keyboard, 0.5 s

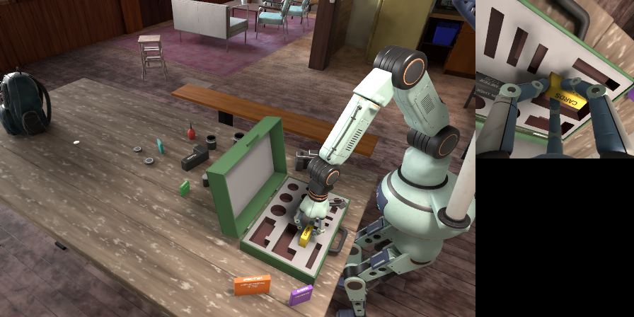R 258 835 712, -2 100 -1, -51 -2 -86, 22, tips 0 -18 145, 16 10 146, -17 10 146. Base. Camera 921, 1 60 80, 100 -1 0

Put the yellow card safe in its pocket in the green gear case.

> f12 x15
